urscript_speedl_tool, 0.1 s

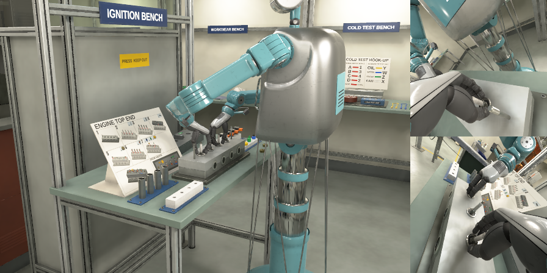R 64 467 1712, 1 100 1, -87 1 -49, 25, tips 15 27 124, 24 67 125, 7 68 125. L -18 465 1561, -1 100 -1, -89 -1 -46, 23, tips 15 -28 124, 24 -66 125, 7 -65 125. Base. Camera 572, 0 25 97, 100 0 0

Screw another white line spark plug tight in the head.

speedl(in_tool([-0.007, 0.002, -0.004, -0.02, -0.02, -1.82]), a=5) # right
rq_move(194) # right
set_thumb([-0.001, 0.011, 0.001]) # right
set_index([0.000, 0.000, 0.000]) # right
set_middle([0.000, 0.000, 0.000]) # right
speedl(in_tool([0.001, -0.004, 0.000, 0.00, 0.01, -1.88]), a=5) # left
rq_move(195) # left
set_thumb([0.000, 0.000, 0.000]) # left
set_index([0.000, 0.000, 0.000]) # left
set_middle([0.000, 0.000, 0.000]) # left
set_base([0.000, 0.000, 0.00])
